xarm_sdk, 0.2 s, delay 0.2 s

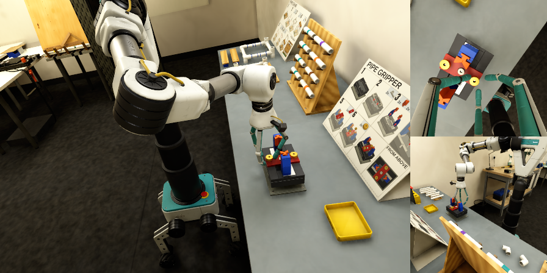R 379 -343 102, 0 1 -100, -100 4 0, 38, tips 0 -27 200, 21 12 199, -21 12 199. Base. Camera 251 -1018 740, -7 80 -59, 98 -6 -19
arm.set_servo_cartesian([378.8, -342.6, 102.2, 179.9, 0.3, -92.2])
arm.set_gripper_position(184)
arm.move_thumb(0.0, -27.4, 199.9)
arm.move_index(20.8, 12.1, 199.3)
arm.move_middle(-21.4, 12.0, 199.3)
base.move(0.0, 0.0, 0.0)

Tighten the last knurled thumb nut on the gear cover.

arm.set_servo_cartesian([359.1, -358.8, 102.1, 179.8, 0.3, -92.3])
arm.set_gripper_position(161)
arm.move_thumb(0.0, -19.8, 199.1)
arm.move_index(20.3, 11.7, 199.2)
arm.move_middle(-21.3, 11.9, 199.2)
base.move(0.0, -0.1, 0.0)
